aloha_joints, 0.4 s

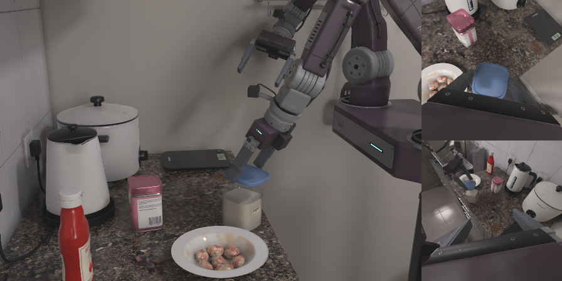R joints 61 9 122 49 73 26, 341 -304 313, 53 52 -66, 83 -48 28, 110. L joints -11 27 129 98 16 50, 443 36 152, 36 -35 -86, -73 -68 -3, 94. Torso joints 797. Camera 654 1024 539, -12 -95 -30, -99 13 0
[-0.199, 0.473, 2.248, 1.707, 0.283, 0.868, 0.85, 1.061, 0.165, 2.138, 0.856, 1.269, 0.461, 1.00, 0.797]

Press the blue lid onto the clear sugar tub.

[-0.067, 0.513, 2.281, 1.545, 0.398, 0.895, 0.76, 1.061, 0.164, 2.138, 0.856, 1.268, 0.461, 1.00, 0.797]
